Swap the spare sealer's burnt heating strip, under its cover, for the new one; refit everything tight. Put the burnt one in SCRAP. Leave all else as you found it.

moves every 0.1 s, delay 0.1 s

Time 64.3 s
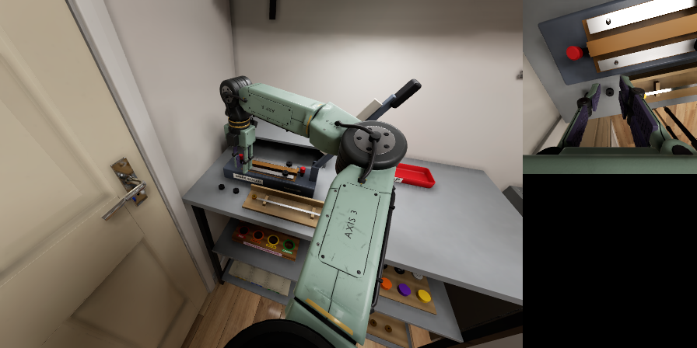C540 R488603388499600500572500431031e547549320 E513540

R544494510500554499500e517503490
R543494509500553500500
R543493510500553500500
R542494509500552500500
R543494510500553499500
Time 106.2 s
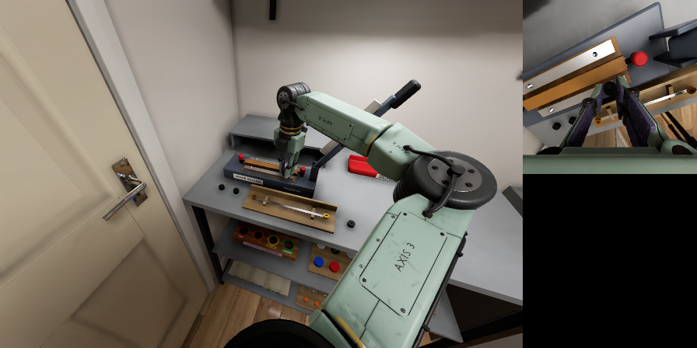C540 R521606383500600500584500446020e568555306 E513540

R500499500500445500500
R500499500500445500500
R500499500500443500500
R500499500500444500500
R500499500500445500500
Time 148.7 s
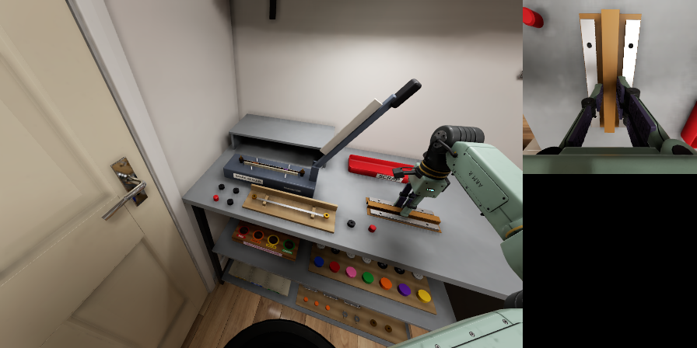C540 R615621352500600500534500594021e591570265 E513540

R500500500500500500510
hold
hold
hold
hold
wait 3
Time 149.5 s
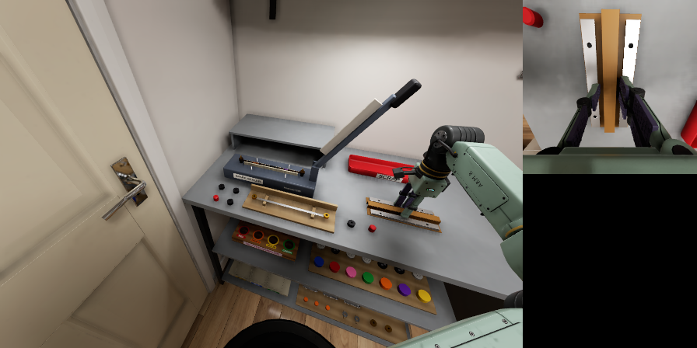C540 R615621352500600500534500594031e591570265 E513540

R499498500
R497488499
R491478496
R473476489
R454482481
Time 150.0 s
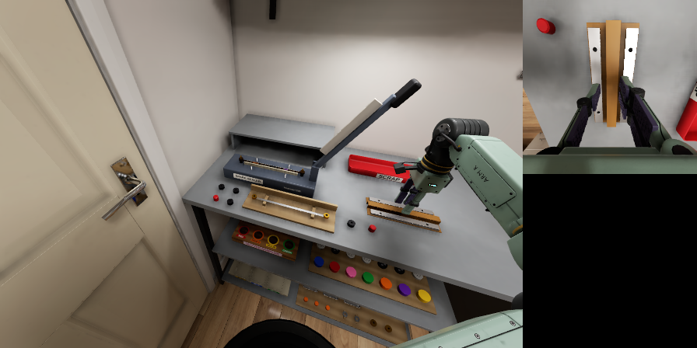C540 R612615351500600500534500594031e590567264 E513540

R444488477
R441493479499501500500
R438495487
R438494497
R438493508
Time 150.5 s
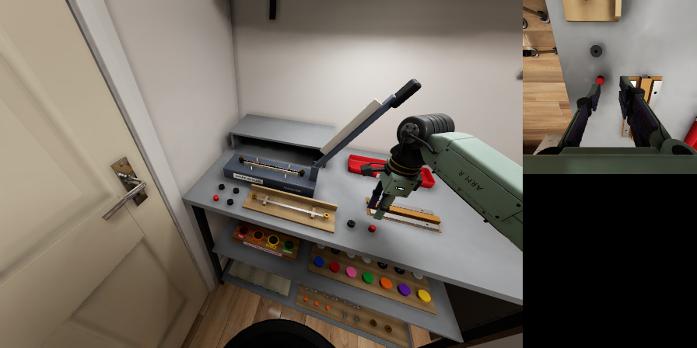C540 R578609342501600500535499594031e590561254 E513540

R439494518
R441494527
R445493532
R447493535
R448493537
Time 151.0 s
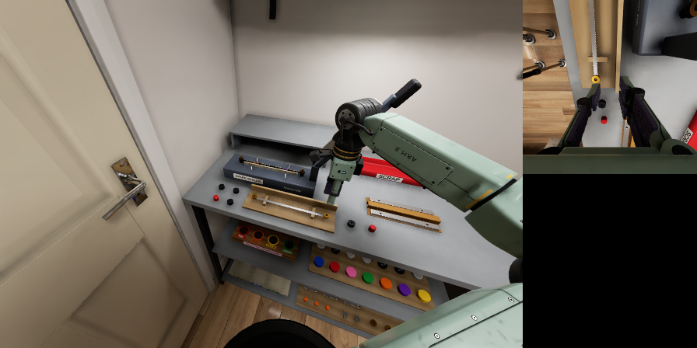C540 R547605357501600499535500594031e585556276 E513540

R448494537
R448494537
R449493537
R448493538
R448493538
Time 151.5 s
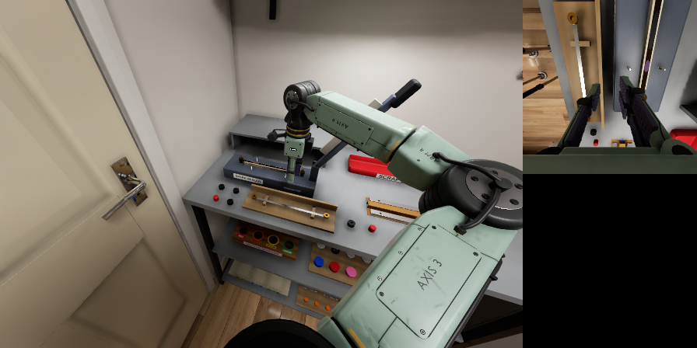C540 R520602377501600499535501594031e569552303 E513540

R449493538
R450493538
R448493538
R449494538
R452495536
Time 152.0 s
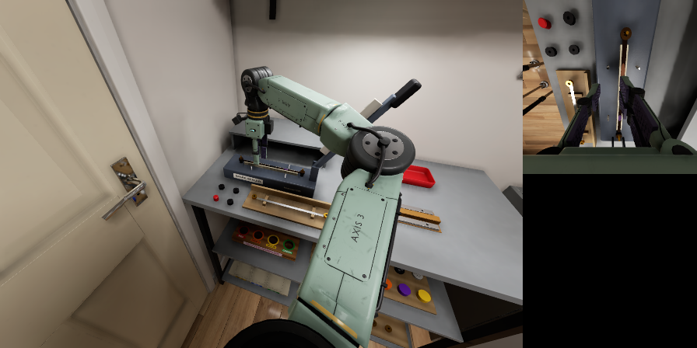C540 R492598397500600499535501594031e542552324 E513540

R463501527
R476507518
R490506510
hold
hold
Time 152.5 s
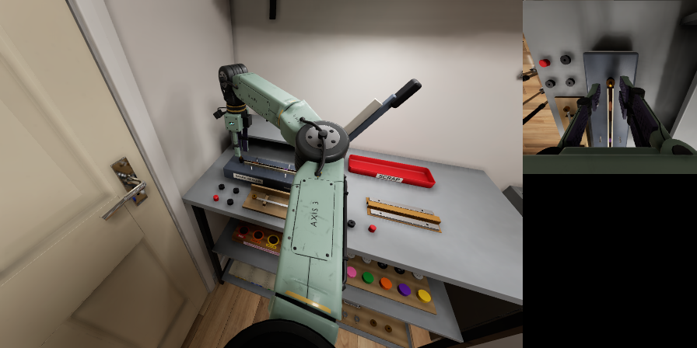C540 R480599406501600499535500594031e528554331 E513540

hold
R500506500
R500511500
R501513500
R501512500
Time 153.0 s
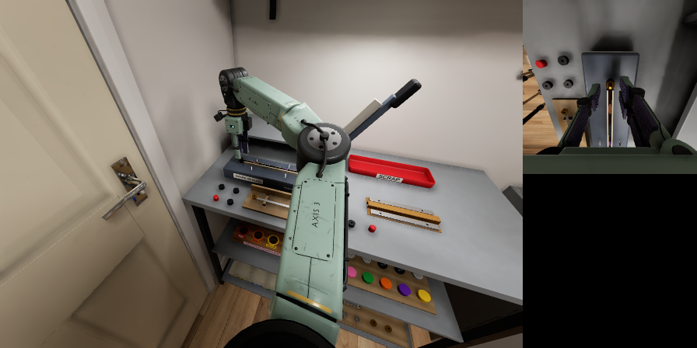C540 R481603406501600500535500594031e529556331 E513540

R500512500
R500511500
R500507500
hold
hold
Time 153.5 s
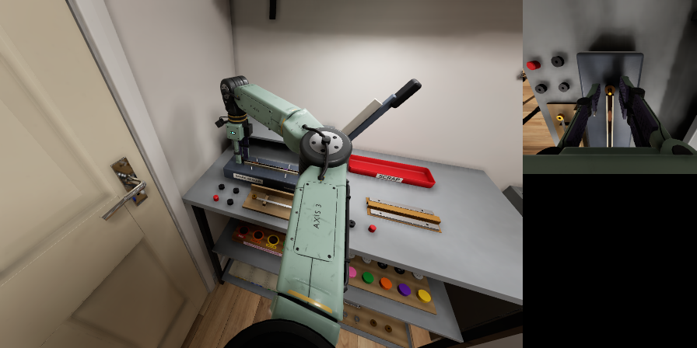C540 R481607406500600500535500594031e530558331 E513540

R500500500500500501479
hold
R500500500
hold
hold
hold
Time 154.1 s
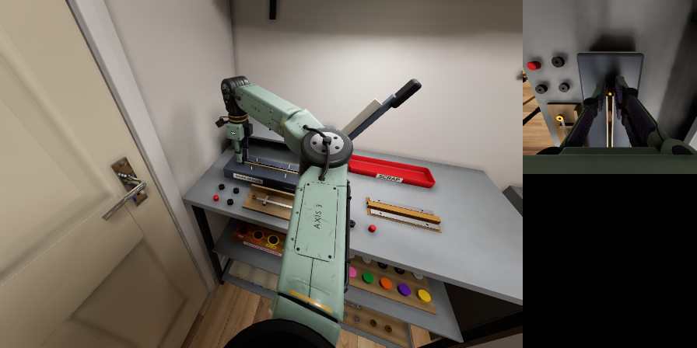C540 R481607406500600500535500594015e531558331 E513540

hold
R500500500500500500495
R500499500500500500504
R500495500
R500491500
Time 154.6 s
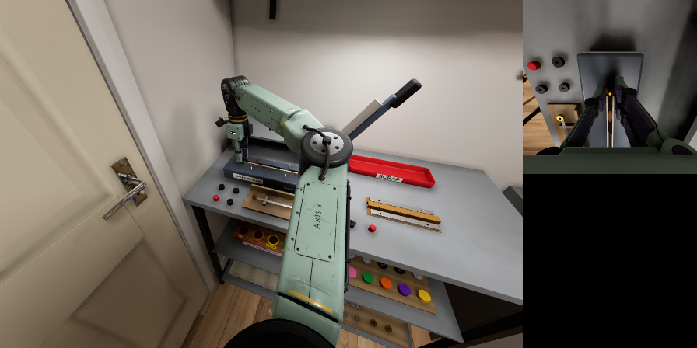C540 R481607406499600500535500594015e531557331 E513540

R500488500
R500487500
R500488500
R500489500
R500493500
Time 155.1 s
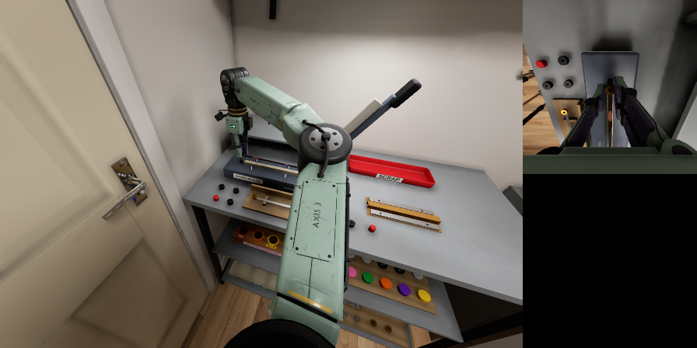C540 R481601406499600500535500594015e529555331 E513540

hold
hold
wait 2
R495498492
R491496482500500499500
R497496468
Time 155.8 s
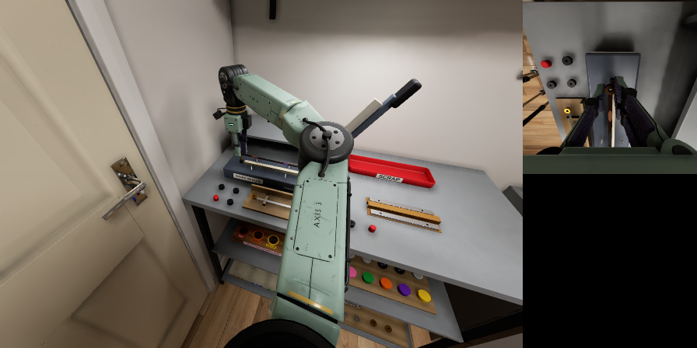C540 R479599402500600500535500594015e531553330 E513540

R508500457500499500500
R523503454
R533504456499498501500
R538504459499498500500
R539504461498498500500
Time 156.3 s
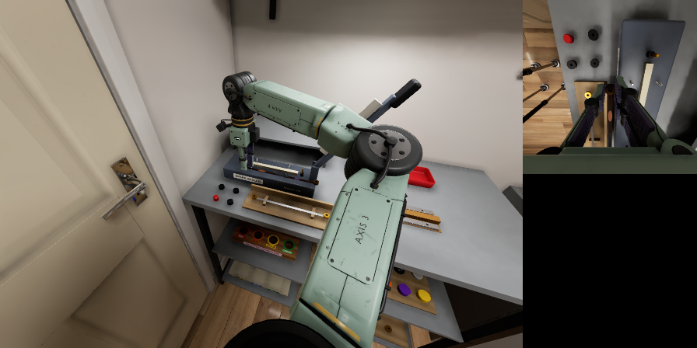C540 R489600382500600501533499594015e550550319 E513540

R540504462498498500500
R540504463499497500500
R541504462499497499500
R541504462499497500500
R541504461499498500500
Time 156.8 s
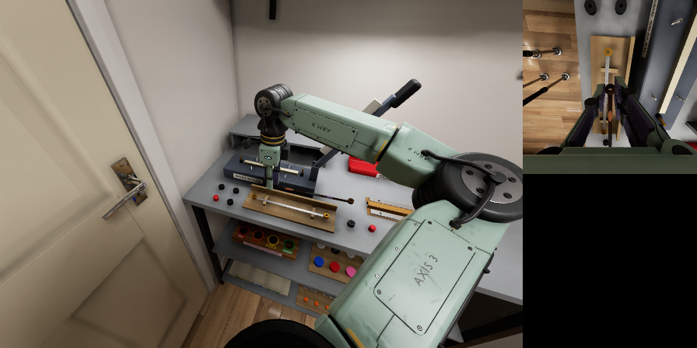C540 R512602359500600501528499596015e575552294 E513540

R541504462499498500500
R541504462499497500500
R541504462499497500500
R540504463499498499500
R539504464499498499500
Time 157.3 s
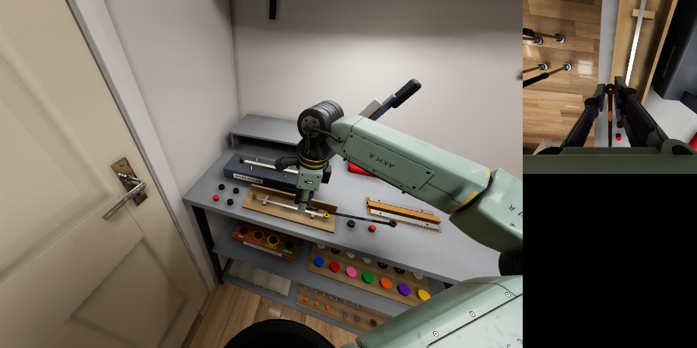C540 R531604340500600501524499597015e586556273 E513540

R532504470499497500500
R523503479
R512502490
R504501496
hold
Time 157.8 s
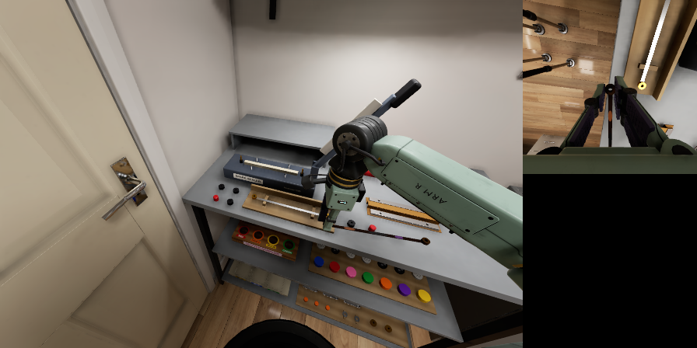C540 R543606329500600500521500598015e590561253 E513540

hold
hold
B506495494
B516487484
R502501501500499500500 B528478473
B537471464
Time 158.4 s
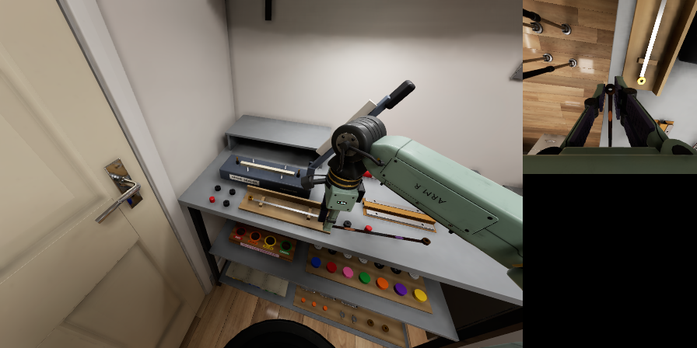C540 R543606329500600500521500598015e593561254 E512540

B544465457
B546462454
B547461453
B545463455
B539468461
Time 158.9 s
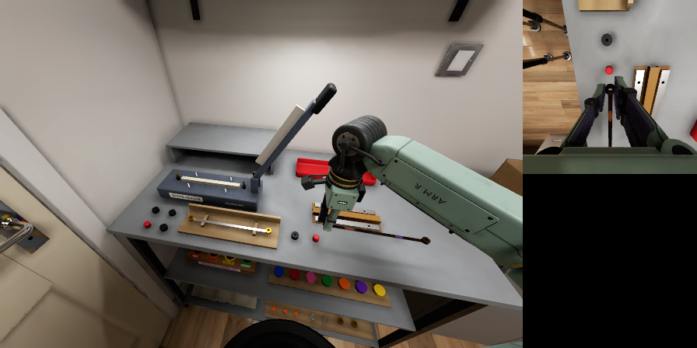C540 R543606329500600500520500598015e594561253 E513540

B530476469
B520484479
B509493491
hold
hold
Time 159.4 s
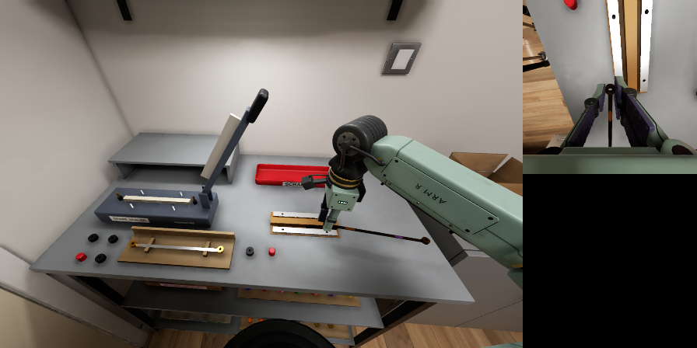C540 R543606328499600500520500598015e590561253 E513540

hold
hold
hold
hold
E507501
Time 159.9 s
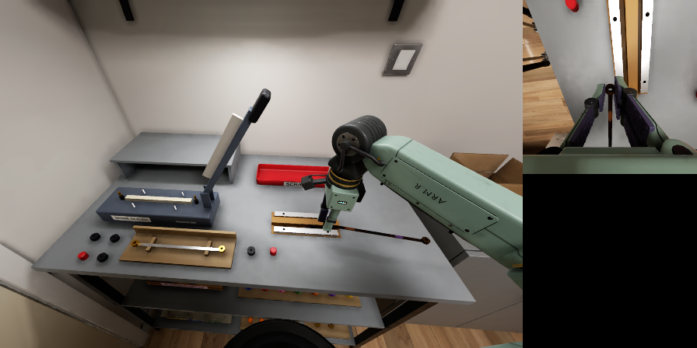C540 R543606329500600500520500598015e591561253 E513540

E529504
E561508
E592512
E609515
E605514
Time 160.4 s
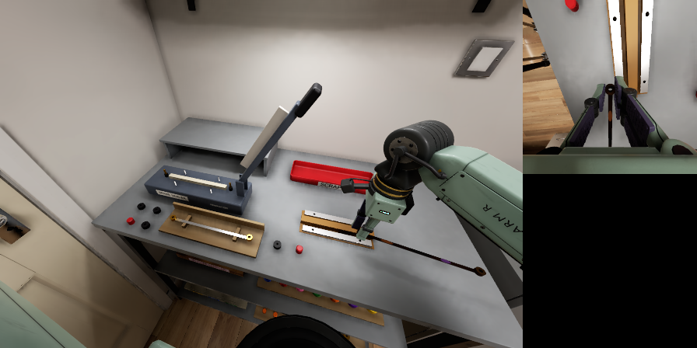C543 R572605310500600500551500586015e593561223 E531542

E581511
E548506
hold
hold
hold
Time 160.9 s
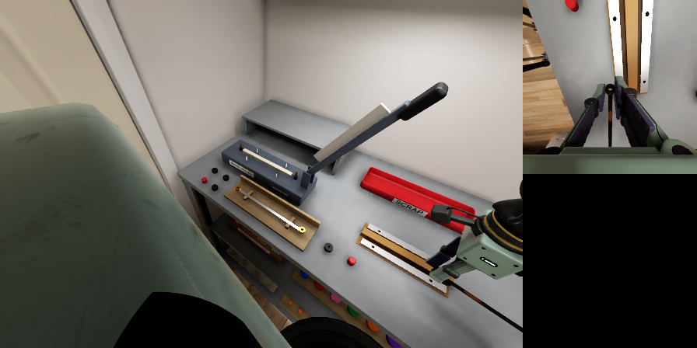C545 R591605286500600500573500568015e586560197 E548545

hold
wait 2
R501500511500499500500
R503501524
R504502539500498500500
R505502548500498499500
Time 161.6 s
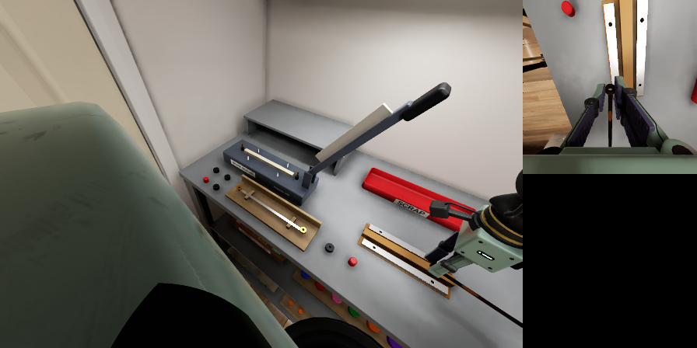C545 R592605293500600500572500569015e591559206 E548545

R506502553500498499500
R506502555501498500500
R506502555501498500500
R506502554501498499500
R506501554501498499500
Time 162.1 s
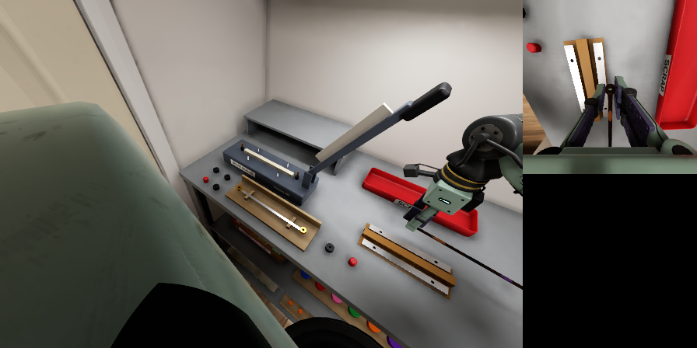C545 R595606321499600499569501572015e598557235 E548545

R506501554501498499500
R506502554
R506502554501498499500
R506503554
R506505551501498499500
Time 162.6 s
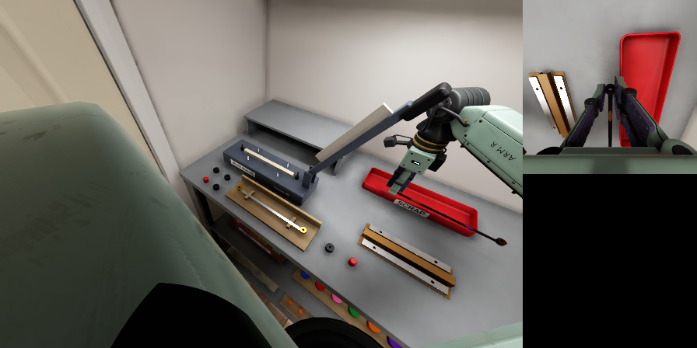C545 R598607350500600499567501574015e597557264 E548545

R505510539
R503513523501499500500
R502509510501499500500
hold
hold
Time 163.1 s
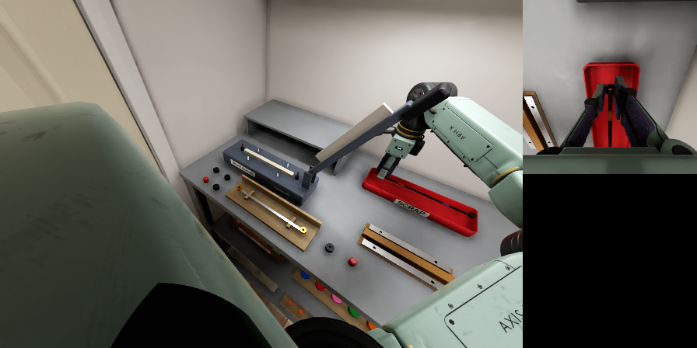C545 R600611365500600500565500576015e594560275 E548545

hold
R500508500
R500516500
R501519500
R501517500
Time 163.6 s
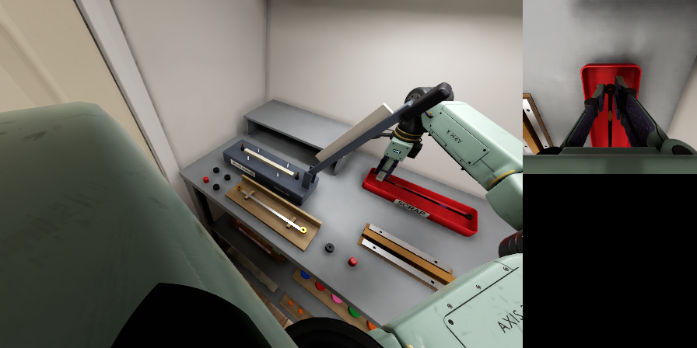C545 R600616365500600500565500576015e595563275 E548545

R500514499
R500511499
R500505500
hold
hold
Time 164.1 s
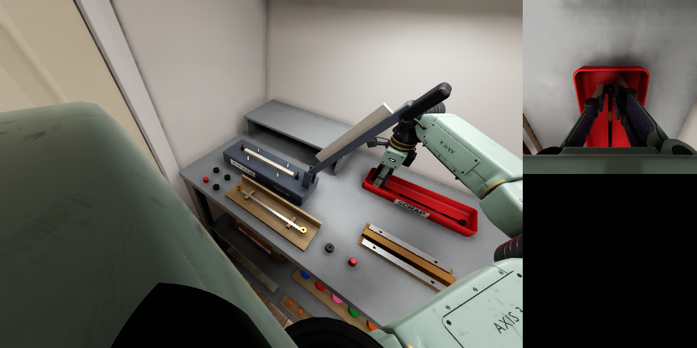C545 R600621365500600500565500576015e595565274 E548545

hold
R500500500500500500516
hold
hold
hold
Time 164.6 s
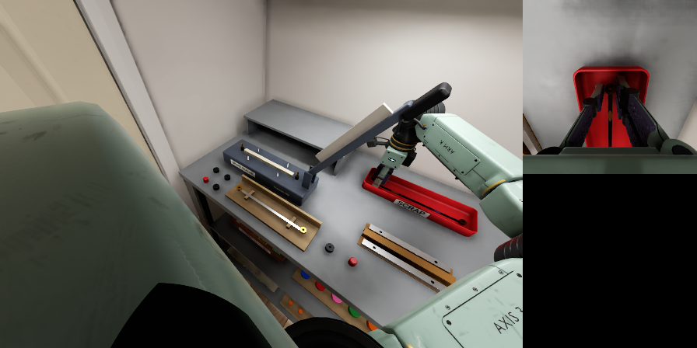C545 R600621365500600500565500576027e596565274 E548545

hold
hold
R500498500
R500488500
R500476497
R498466485499501500500
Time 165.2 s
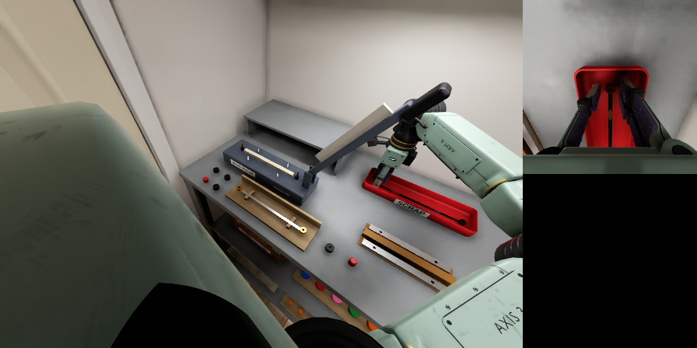C545 R600618365500600500565500576031e595562274 E548545

R497465470499502500500
R496476455
R494490444500501500500
R494498439500501501500
R494499440499502501500
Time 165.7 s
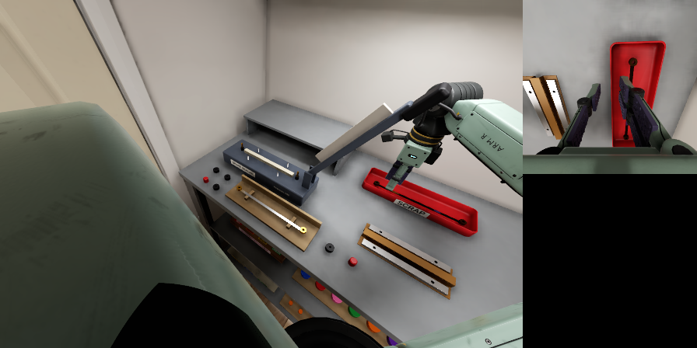C545 R598606344501600500567499574031e598556250 E548545

R494499439499502501500
R493499439
R493499438499501501500
R493499438499502501500
R494499440
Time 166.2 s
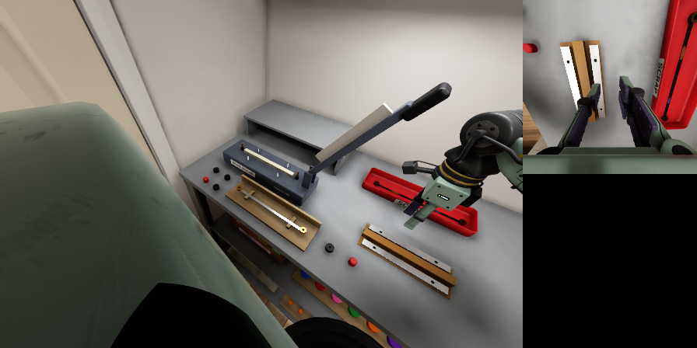C545 R595605314501600500568499573031e596556225 E548545

R494499443499502501500
R495500453
R496500465
R498500483
hold
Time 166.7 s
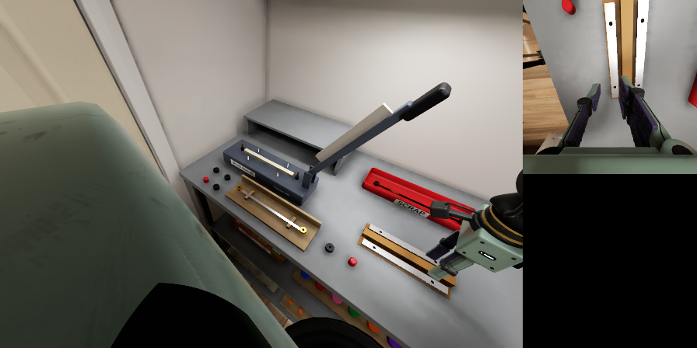C545 R591604288500600500570500571031e587559199 E548545

R500501500499501500500
hold
R500500500500500500500
B499501500
B496504502
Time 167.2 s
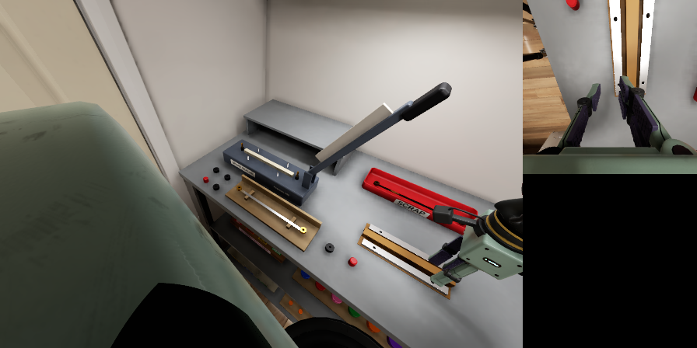C545 R591605286500600500571500571031e586559198 E548545

B491509504
B484516507
B477523509
B471529511
B467533513
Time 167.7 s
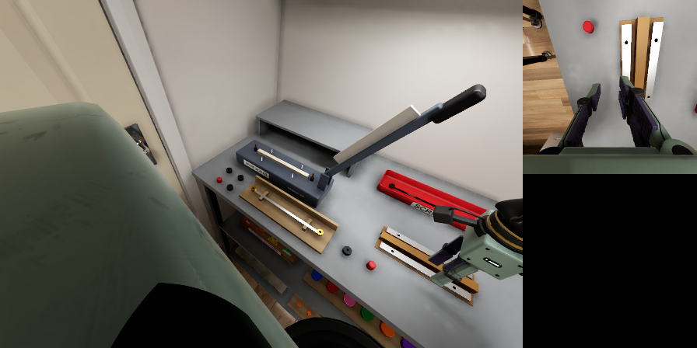C545 R591605286500600500571500571031e586559198 E548545

B464536515
B461539516
B460540517
B459541517
B460539516
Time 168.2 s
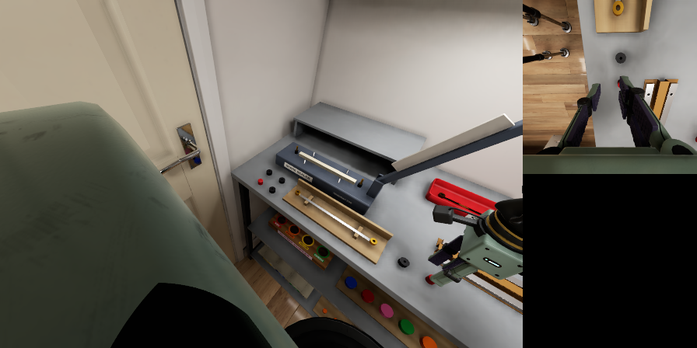C545 R591605286500600500571500571031e586559198 E548545

B464536515
B468532513
B472528511
B477523509
B484517507
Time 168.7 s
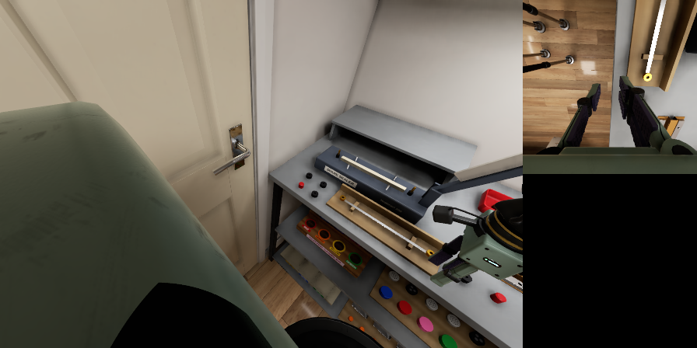C545 R591604286500600500571500571031e588559197 E548545

B490510504
hold
hold
hold
hold
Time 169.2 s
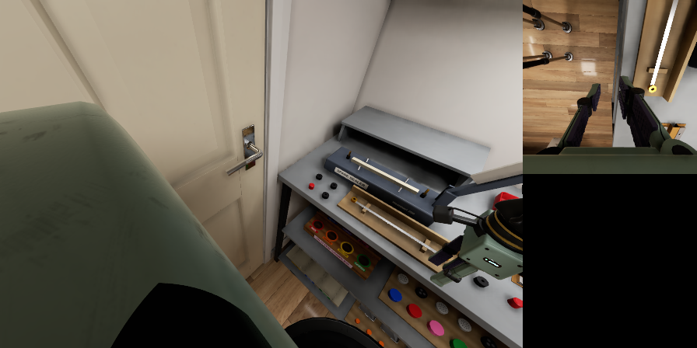C545 R591605286500600500571500571031e586559198 E548545

hold
hold
E499500
E488499
E463496
E429491
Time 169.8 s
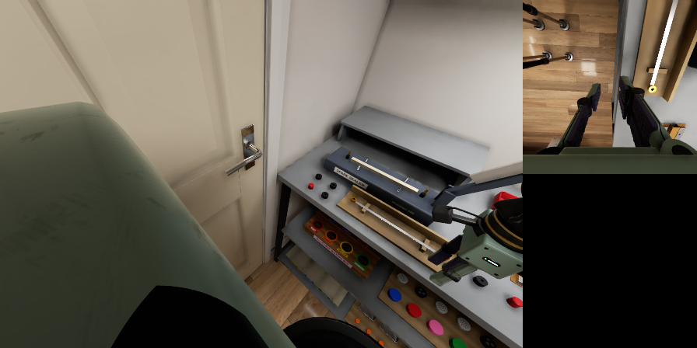C545 R590605289500600500569500572031e587559200 E546544

E397487
E377484
E373483
E385485
E413488
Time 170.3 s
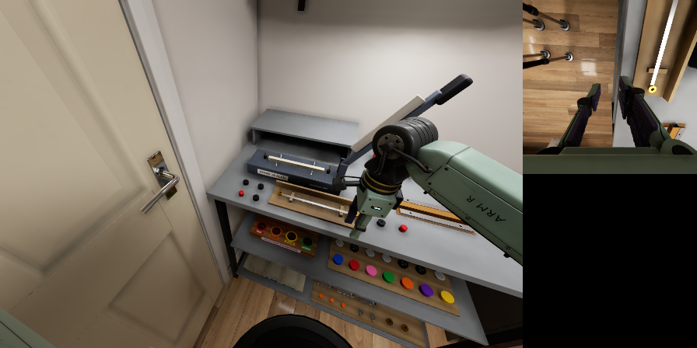C541 R552606325500600500526500596031e592560245 E518541

E449493
hold
hold
hold
hold
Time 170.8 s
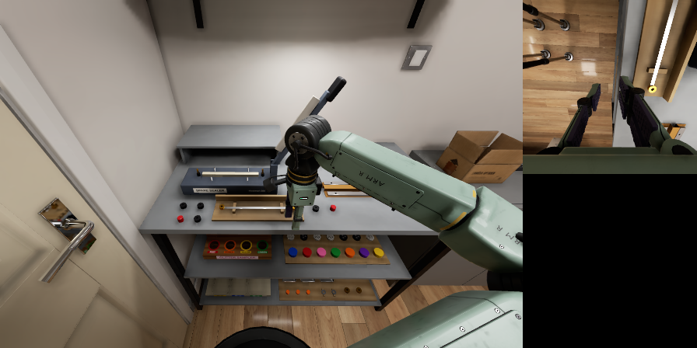C539 R522606336500600500496500600031e584561272 E501538

hold
hold
R489501505
R476502510500501500500
R462503517
R453503521500502500500
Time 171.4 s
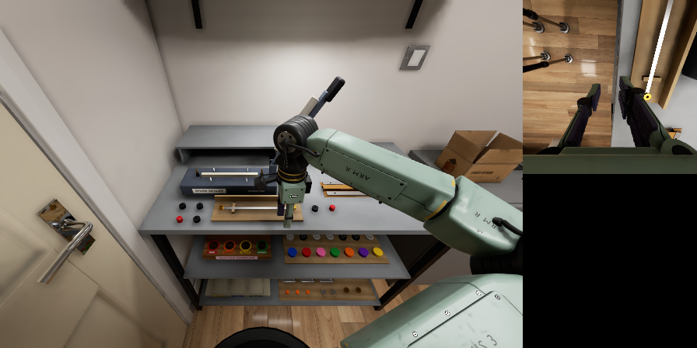C539 R512607340500600500497500600031e580559282 E500538

R448503523
R446503524
R446504524501501500500
R447504524
R447504524501502501500
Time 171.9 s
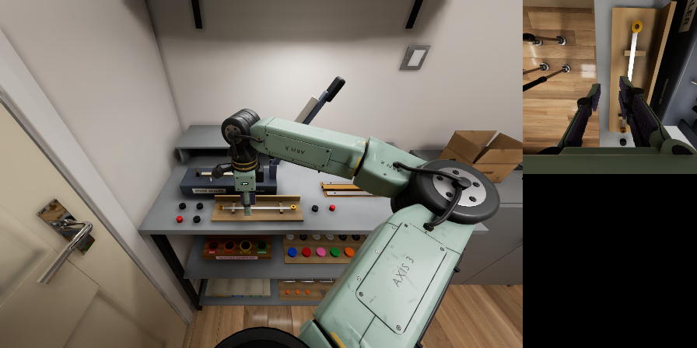C539 R484609353501600499499501600031e561554308 E500538

R449505523
R460508518
R476510511
R490507505
R497503502
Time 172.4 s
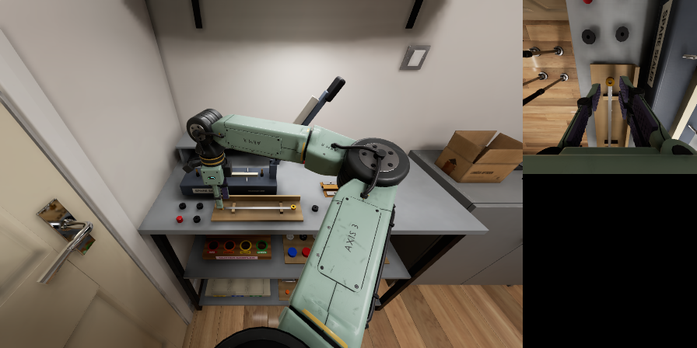C539 R467613361501600500501500600031e547554320 E500538

hold
R500500500500501500500
hold
R500500500500500500500
hold
R501502499
R501505498500499500500
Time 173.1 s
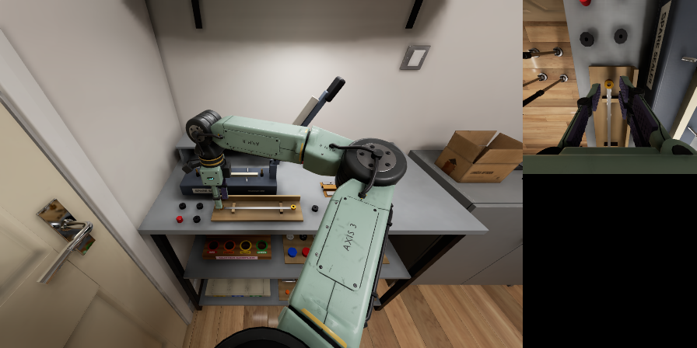C539 R466613361500600500501500600031e547555320 E500538

R500508498
R500510499
R500511500
R500511500
R500507500
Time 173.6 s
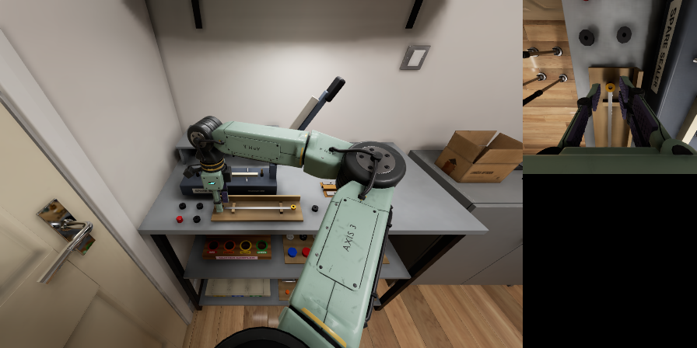C539 R467617361500600500500500600031e547557321 E500538

hold
hold
R500500500500500500479
hold
hold
hold
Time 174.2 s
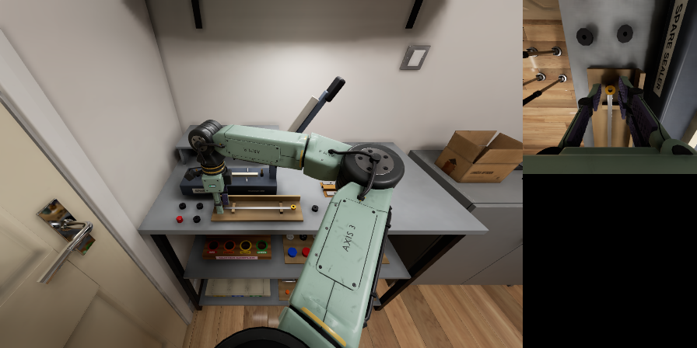C539 R467619361500600500500500600022e548558321 E500538

hold
hold
R500498500
R500491500500500501495
R500482500500500501504
